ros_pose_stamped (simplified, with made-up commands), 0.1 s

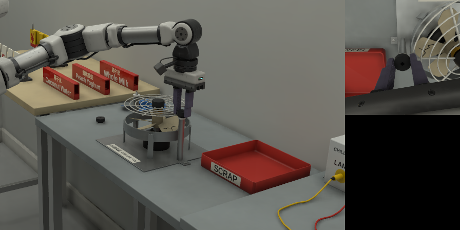R 643 -425 152, 0 0 -100, 14 99 0, 28. Camera -665 -1216 667, 80 50 -33, 55 -84 5
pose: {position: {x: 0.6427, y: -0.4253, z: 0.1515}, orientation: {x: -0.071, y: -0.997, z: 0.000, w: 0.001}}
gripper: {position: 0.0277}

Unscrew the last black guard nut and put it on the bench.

pose: {position: {x: 0.6427, y: -0.4253, z: 0.1520}, orientation: {x: 0.168, y: -0.986, z: 0.000, w: 0.001}}
gripper: {position: 0.0177}
